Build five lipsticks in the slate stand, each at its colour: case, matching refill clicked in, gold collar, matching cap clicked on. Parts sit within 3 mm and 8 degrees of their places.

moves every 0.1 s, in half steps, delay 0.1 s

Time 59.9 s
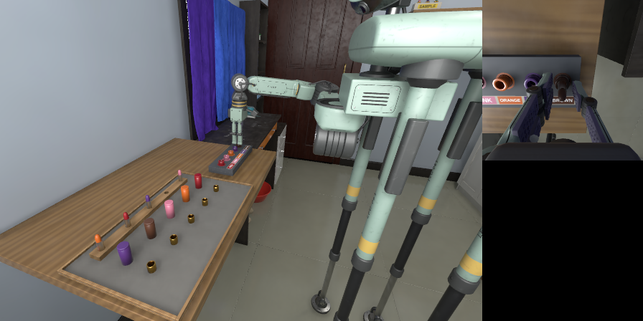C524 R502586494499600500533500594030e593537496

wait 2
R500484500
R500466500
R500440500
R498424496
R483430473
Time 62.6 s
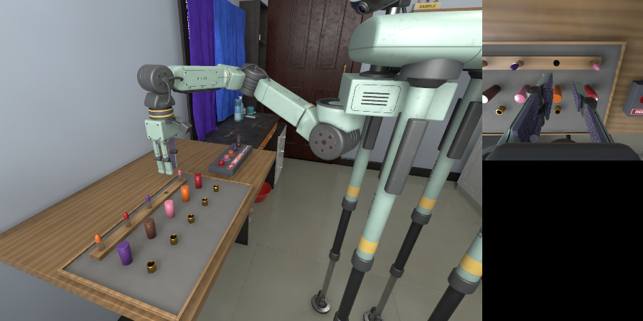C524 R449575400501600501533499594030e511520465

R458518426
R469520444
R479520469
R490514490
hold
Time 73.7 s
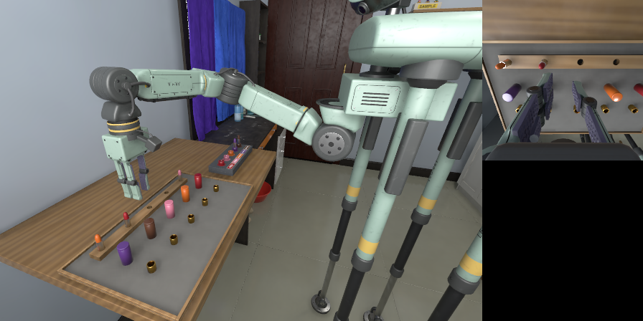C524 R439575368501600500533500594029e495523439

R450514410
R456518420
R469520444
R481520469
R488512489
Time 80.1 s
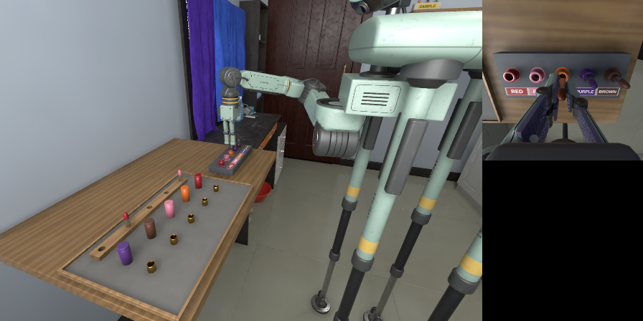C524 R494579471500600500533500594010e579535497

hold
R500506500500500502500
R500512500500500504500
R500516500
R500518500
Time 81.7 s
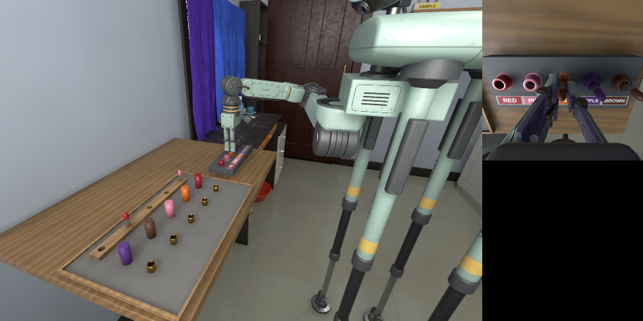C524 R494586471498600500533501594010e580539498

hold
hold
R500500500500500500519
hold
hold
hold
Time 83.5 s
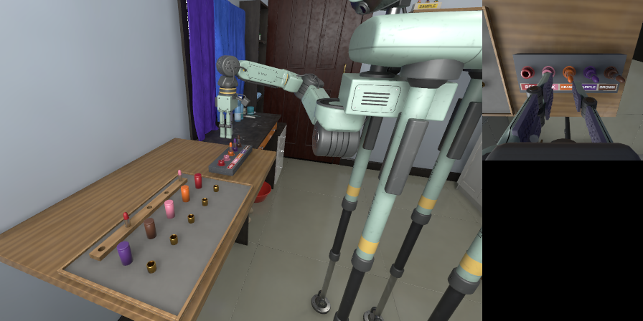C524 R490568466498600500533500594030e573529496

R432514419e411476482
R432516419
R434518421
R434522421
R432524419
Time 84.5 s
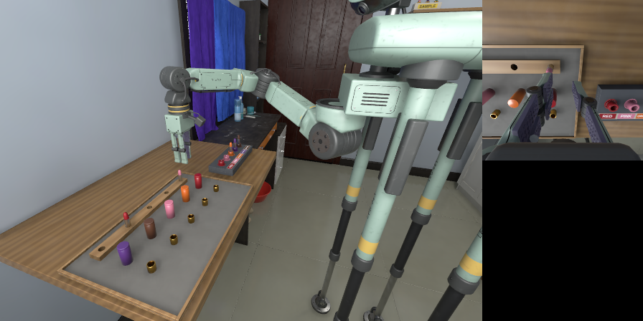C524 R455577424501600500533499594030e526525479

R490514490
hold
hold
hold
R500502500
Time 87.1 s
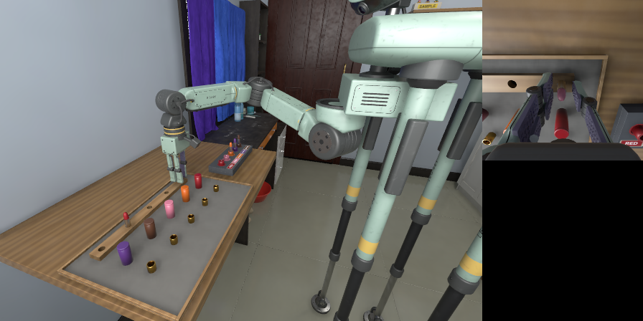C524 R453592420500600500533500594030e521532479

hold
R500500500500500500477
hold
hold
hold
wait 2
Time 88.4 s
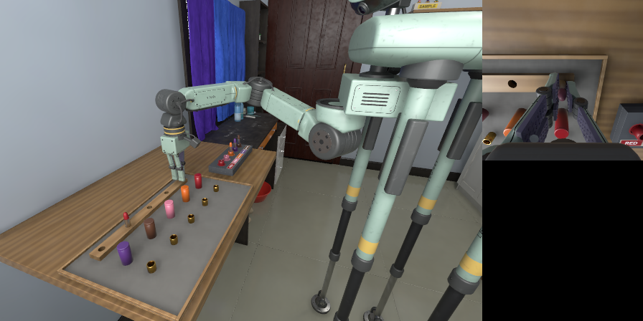C524 R453592420500600500533500594010e521532479

R500454500
R502432502
R517430517
R546448546
R567470567e582486544
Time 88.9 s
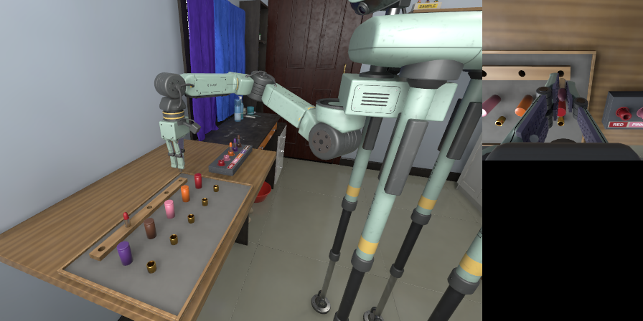C524 R454579422500600500533500594010e524526479

R576484578e594494547
R576494578e596500543
R574498576e594510539
R578500578e598516535
R576504576e597518527
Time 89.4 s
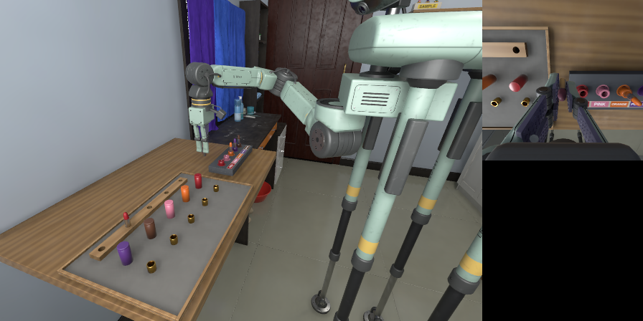C524 R476574444499600500533500595010e555526493

R567510567e587518518
R555518555
R536522536
R517524517
R506518506
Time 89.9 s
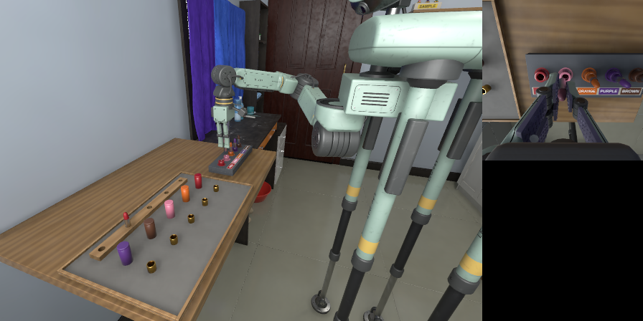C524 R490577458499600500533500595010e571531496

R500510500
R500502500
R500500500
hold
R500502500
R500508500500500502500
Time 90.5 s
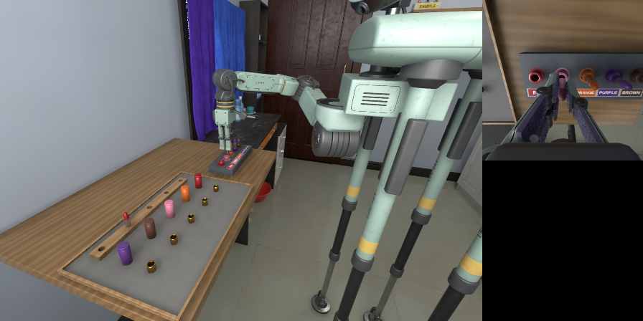C524 R490580459500600500533500594010e572532496

R500514500
R500518500
R500518500
R500518500
R500518500
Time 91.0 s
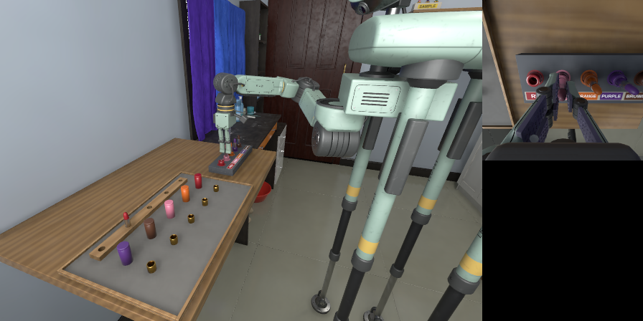C524 R490584459499600500533500594010e572534497

R500520500
R500518500
R500520500
R500520500500500500500
hold
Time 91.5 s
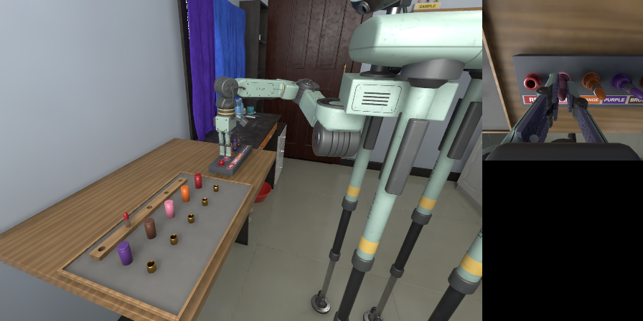C524 R490586459498600500533500595010e572535497

R500514500
R500506500
R500500500
hold
hold
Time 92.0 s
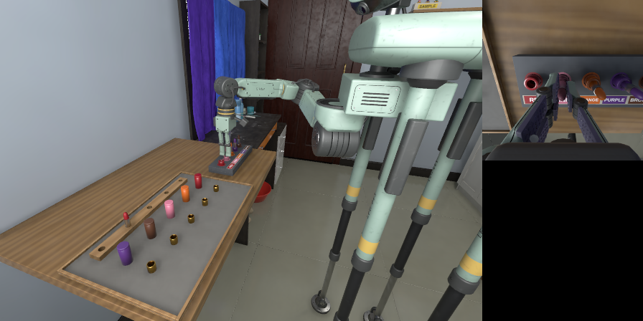C524 R490586459499600500533500595010e572535497

R500500500500500500520
hold
hold
hold
hold
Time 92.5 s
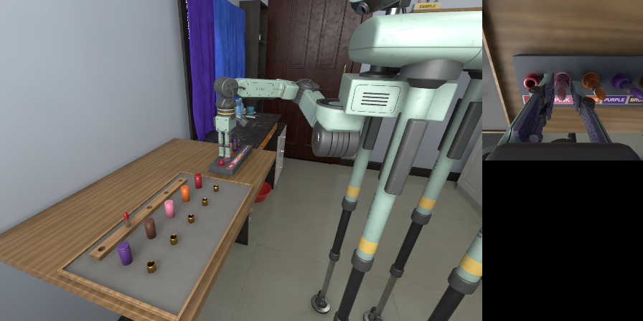C524 R490586459499600500533500595030e572535497

hold
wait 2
R500486500
R500468500
R500444500
R498426496
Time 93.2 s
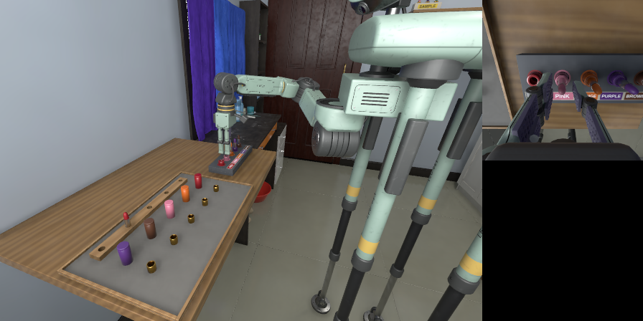C524 R490581459499600500533500594030e572534497

R485428477
R470444453
R457470430e431460481
R450492417e419466476
R446504411
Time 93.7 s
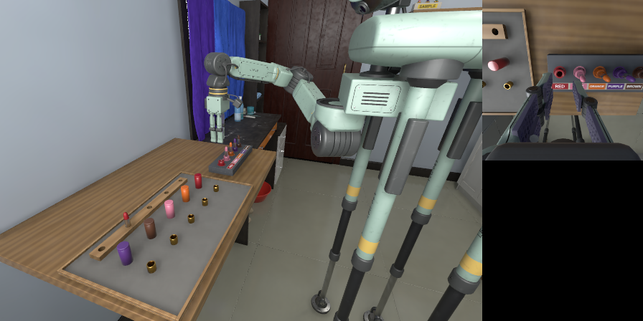C524 R483567447499600501533500594030e562523493

R444508409
R444508409
R442508409
R442510409498500500500e402516459
R446512411e404524455
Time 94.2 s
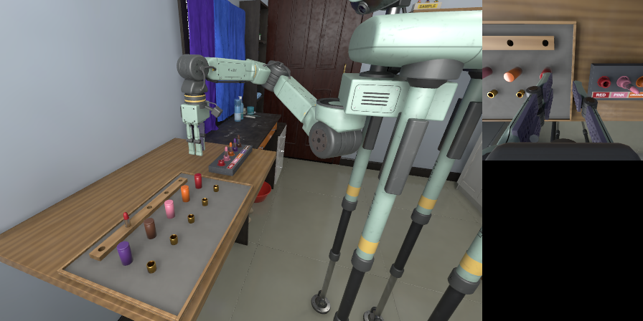C524 R467569420500600501533500594030e532520481

R444514409e411512446
R444512409
R446510409
R446512411
R444512413500500500500
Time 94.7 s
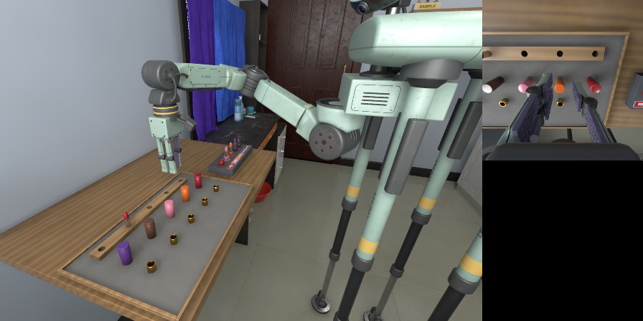C524 R454572397500600500533500594030e513521468

R444514409
R444514411
R446516413
R450518419
R455520430
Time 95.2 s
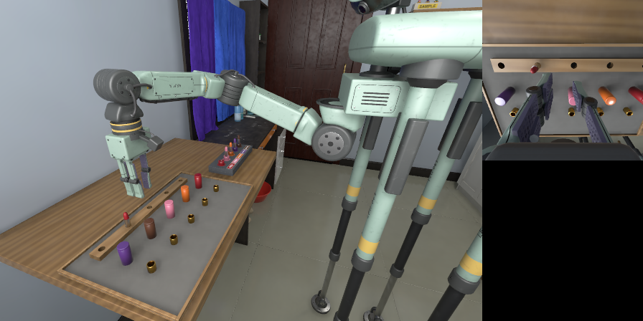C524 R438577371501600500533499594030e494525440

R468520452
R481520475
R492512492
R496504498
hold
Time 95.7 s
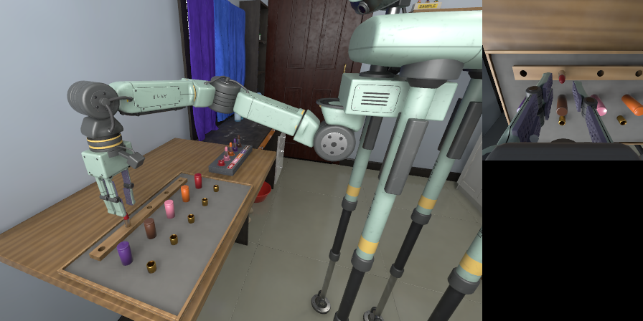C524 R433580363500600500533500594030e491528432

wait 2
R500500500
R500508500
R500520500
R500532502
R500542502
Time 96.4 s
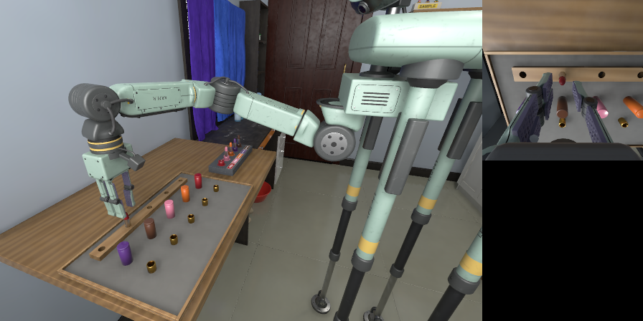C524 R433583363500600500533500594030e490529433

R500544500
R500536498
R500524500
hold
R500502500
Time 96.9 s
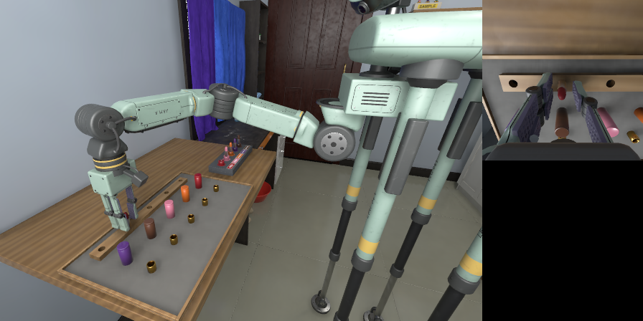C524 R433592364500600500533500594030e489533434

hold
hold
R500500500500500500476
hold
hold
hold
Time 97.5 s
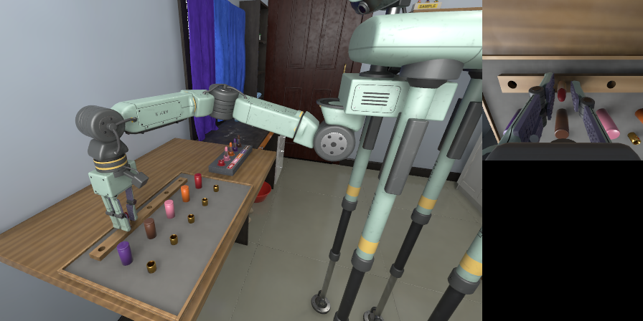C524 R433592364500600500533500594021e489533434

hold
hold
hold
hold
hold
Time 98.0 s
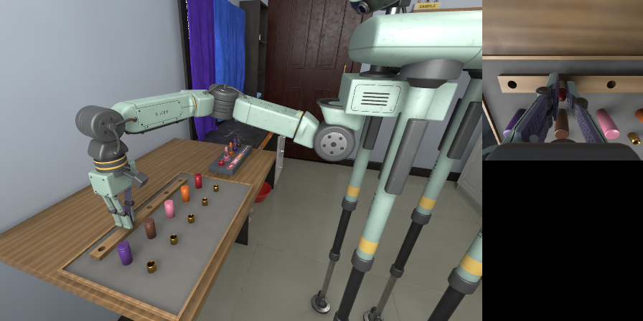C524 R433592364500600500533500594010e489533434

hold
R500492500
R500478500
R500456500
R500432500
R513430519
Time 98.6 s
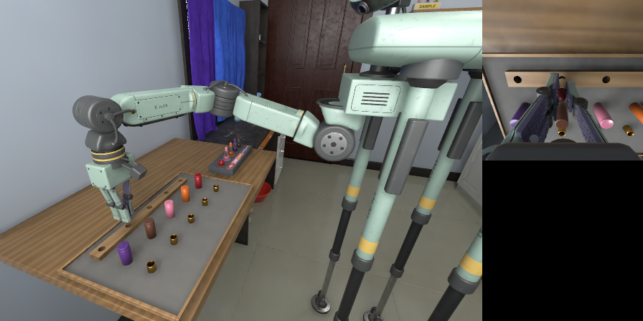C524 R433583364500600500533500594010e490529433

R536450552
R550472581
R556488589
R558494591
R558496589e560490585
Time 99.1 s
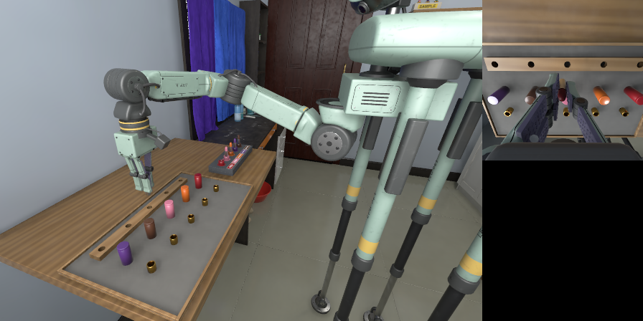C524 R444575381499600500533500594010e499524449

R558496589e564490579
R558498589e568494575
R558500591
R558500593
R560500593
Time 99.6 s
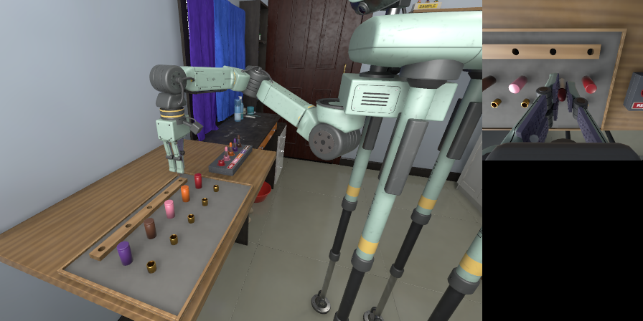C524 R461574408499600500533500594010e521522475

R560500593
R558502591
R558502591
R558504589
R558506589
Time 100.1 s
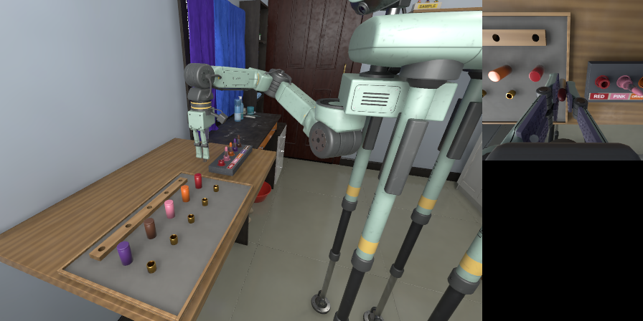C524 R476575432500600500533500594010e545527490

R552510581
R541516566
R528522543
R513524521e526508507
R504518506
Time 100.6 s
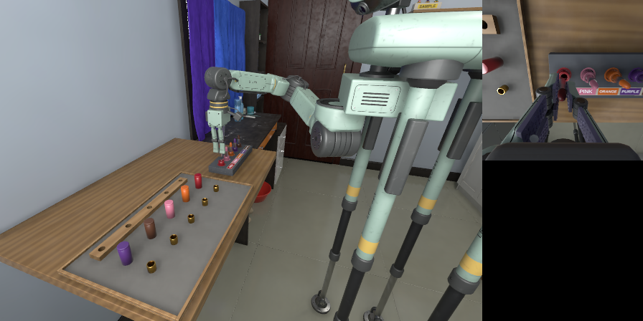C524 R486579447500600500533500594010e560532495

hold
hold
hold
R500506500
R500512500498500502500
R500516500
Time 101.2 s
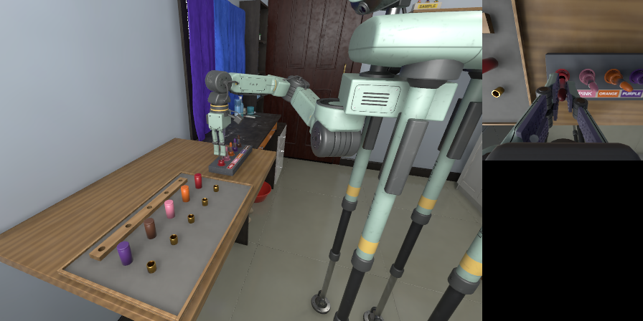C524 R486581447500600500533500594010e561532496

R500518500
R500518500
R500518500
R500518500
R500518500
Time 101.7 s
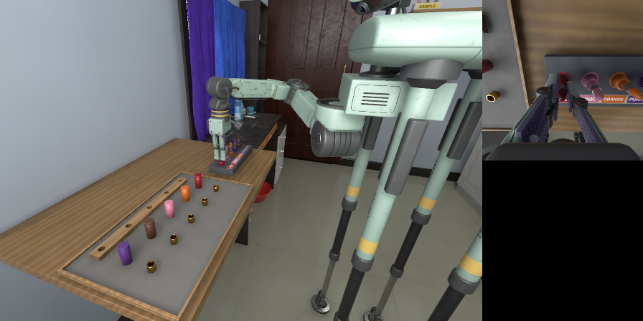C524 R486586447499600499533501594010e562536497

R500516500
R500520500
R500520500
R500518500
R500510500
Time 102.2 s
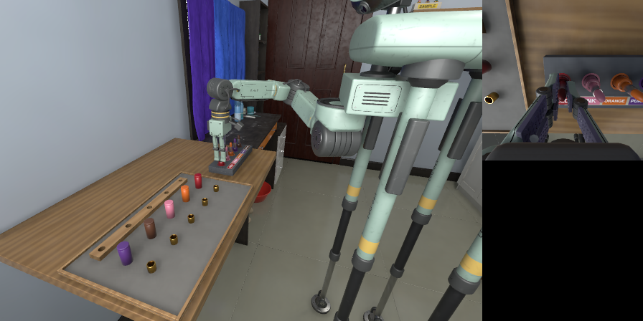C524 R486587447499600500533501594010e562536497

R500502500
R500500500
hold
hold
R500500500500500500520
hold
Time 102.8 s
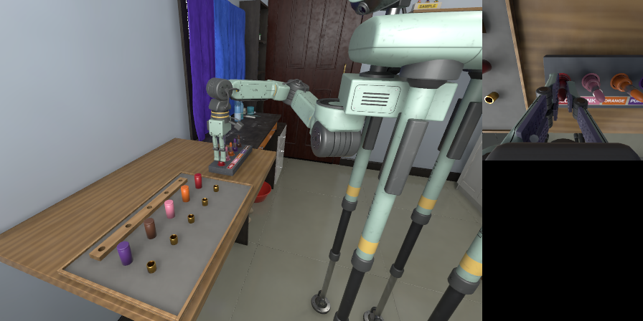C524 R486586447499600499533501594010e562536497

hold
hold
hold
hold
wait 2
R500486500
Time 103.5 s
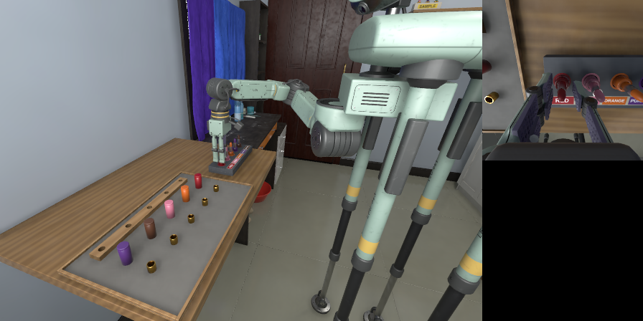C524 R486586447499600499533501594030e562536497

R500466500500500500503
R500440500
R500426496
R499434470
R497458442
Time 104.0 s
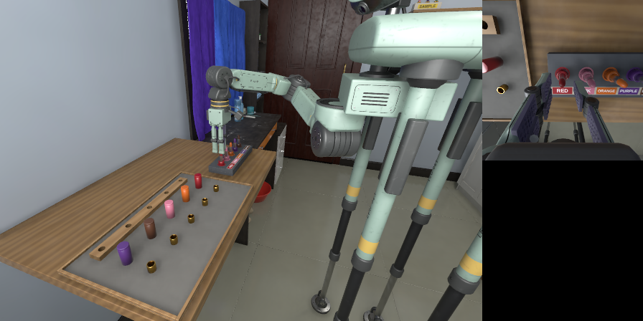C524 R486575447499600499533501594033e562530495

R494498420
R494536410
R495556406500500498500e437492481
R496558410
R496554418
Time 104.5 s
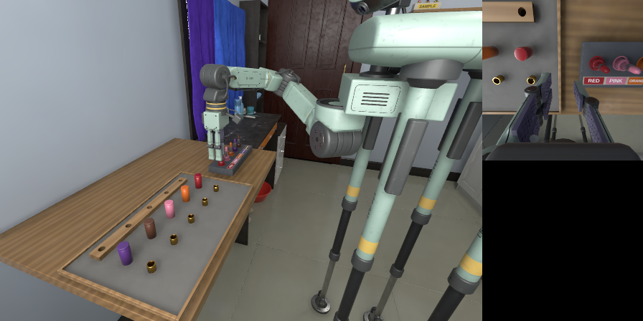C524 R485578424500600500533500594033e544525489

R496552426
R497542448
R499530472
R501516488
hold
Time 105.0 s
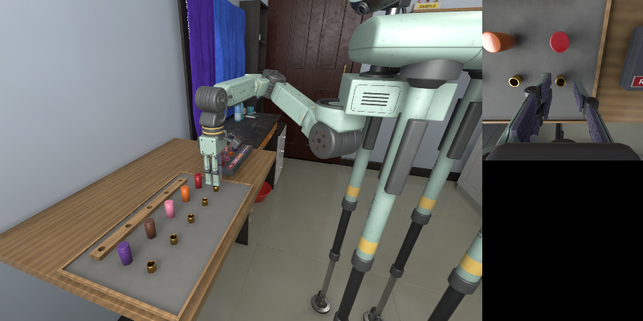C524 R484589409500600500533500594033e534526485

R500500500
hold
R500502500
R500512500
R500524500
R500530500
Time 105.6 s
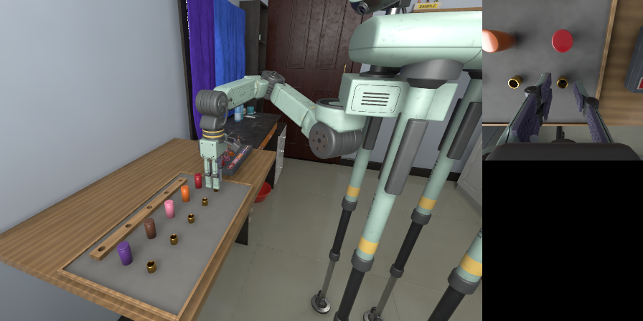C524 R484591409500600500533500594033e534527485

R500528500
R500516500
hold
hold
R500500500500500500477
hold
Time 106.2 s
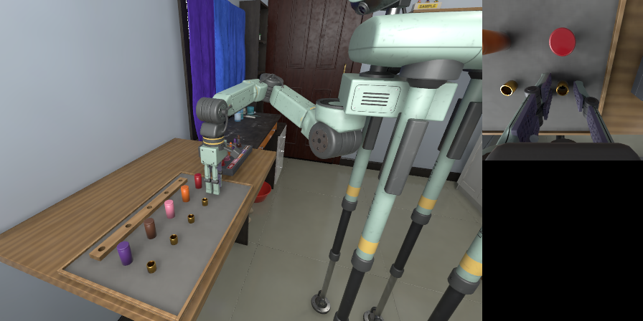C524 R484596409500600500533500594033e533529486

hold
hold
hold
hold
hold
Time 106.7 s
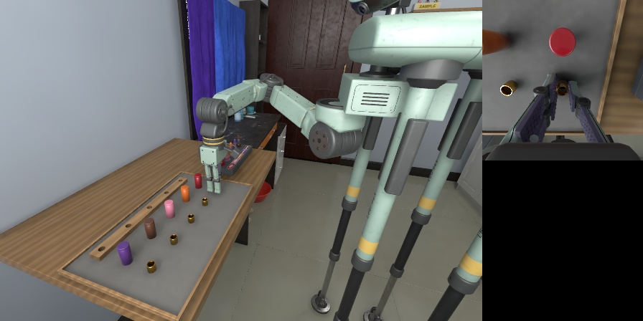C524 R484596409500600500533500594016e533529486

R500500500500500500494
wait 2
R500498500
R500484500
R500466500
R500440502
R504422510
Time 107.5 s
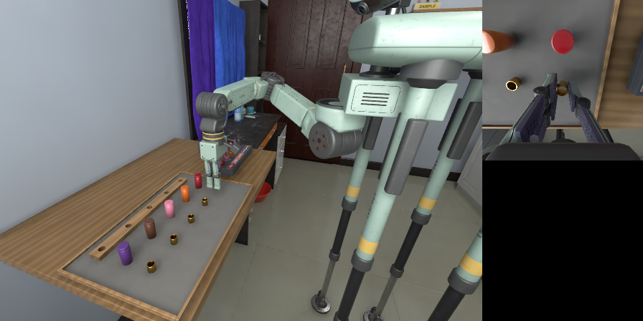C524 R484588409500600500533500594016e534526485

R510428541
R516444575
R521462599
R523476605
R523484609e589516526
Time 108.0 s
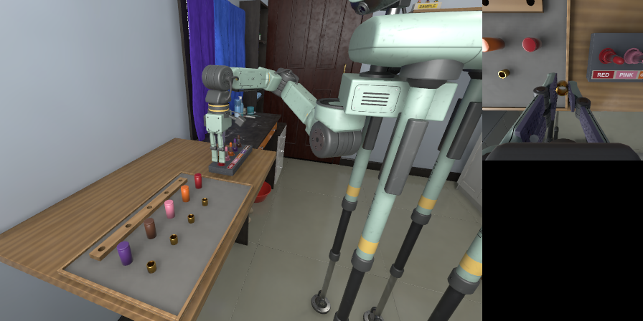C524 R488574429500600499533501594016e553526492

R523486611
R525488611
R525490609e580502506
R525490609e582486498
R523490609e568496497
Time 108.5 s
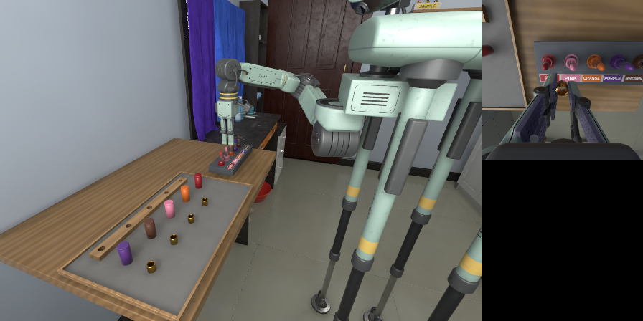C524 R494571456500600499533501594016e571530496

R523494609e554510499
R523496607e548510498
R523500605e547488490
R521504597e539486490
R516512575e526500495
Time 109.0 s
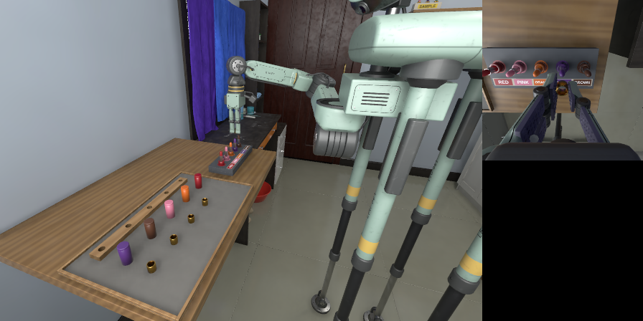C524 R500570485500600499533501594016e587529495

R509520553
R505524526
R502522508
hold
R498504498
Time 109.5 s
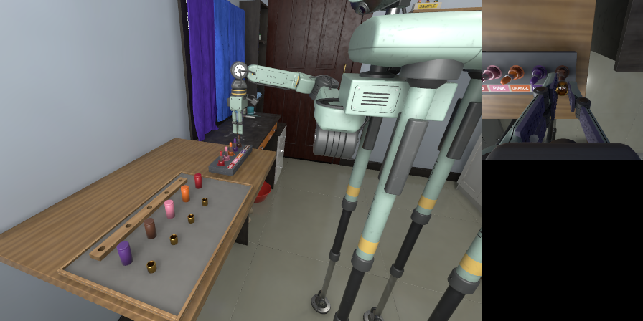C524 R502575494500600500533500594016e591531495

hold
hold
R500508500
R500518500
R500520500
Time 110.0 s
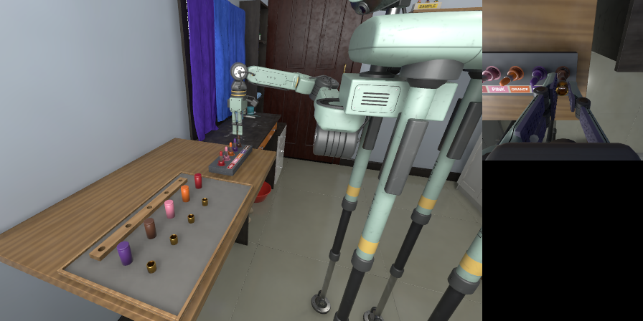C524 R502576494500600500533500594016e591532495

R500518500
hold
R500504500
hold
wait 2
R500502500500500498500
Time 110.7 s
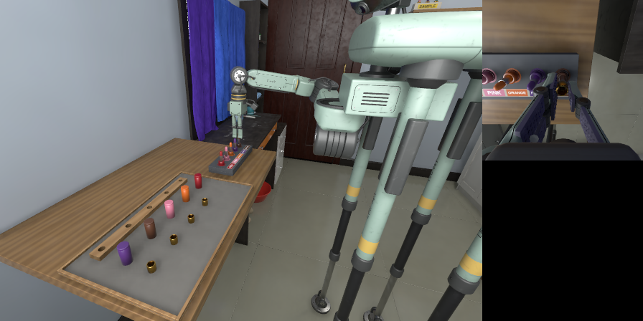C524 R502579494500600500533500594016e591534495

R500506500
R500508500
R500510500
R502512500
R500512500
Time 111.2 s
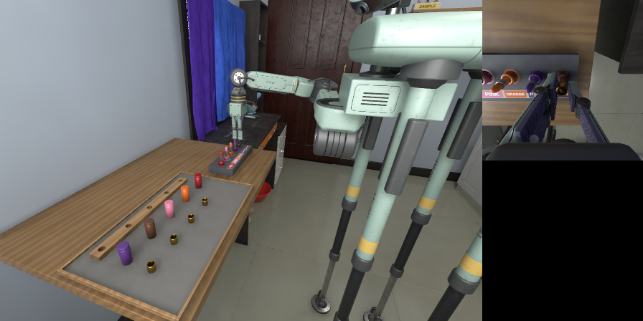C524 R502582494501600500533500594016e591535495

R500510500
R500510500
R500512500
R500512500
R500512500
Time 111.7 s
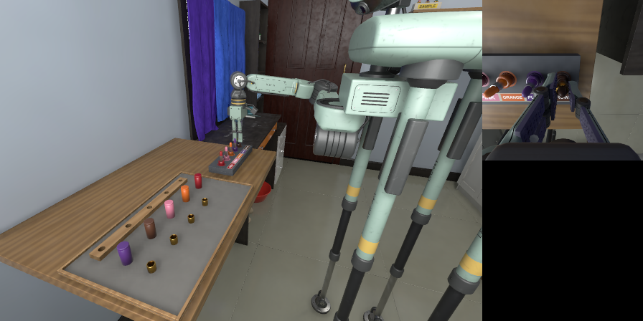C524 R502585494501600500533500594016e591536496

R500510500
hold
hold
R500500500500500500517
hold
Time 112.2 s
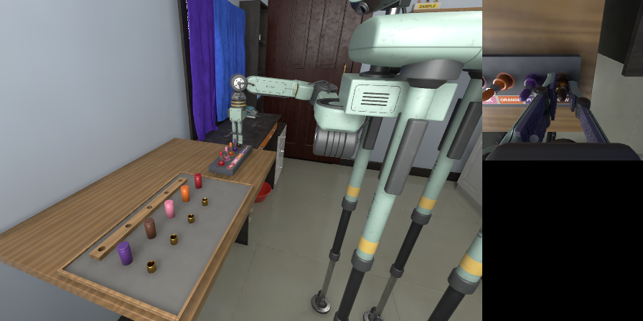C524 R502586494501600500533500594017e591537496

hold
hold
hold
hold
R500486500
